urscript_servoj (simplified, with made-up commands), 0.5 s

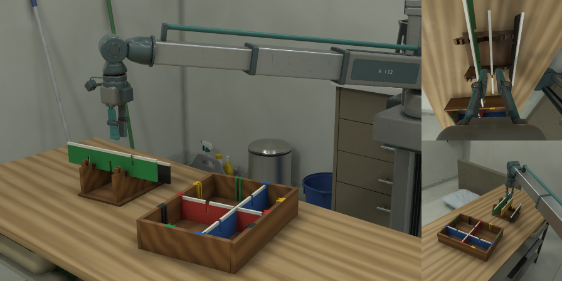R joints 32 98 249 249 0 -98 -132, 856 -499 986, 0 0 -100, -98 -18 0, 18. Torso joints 591. Base. Camera 1861 796 1470, -69 -66 -30, -68 73 -2
servoj([0.5538, 1.7099, 0.249, 0.249, -0.0009, -1.7093, -2.3054])
rq_move(207)
set_torso([0.591])
set_base([0.000, 0.000, 0.0000])

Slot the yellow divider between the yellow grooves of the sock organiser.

servoj([0.5538, 1.6755, 0.246, 0.246, -0.0011, -1.6745, -2.3044])
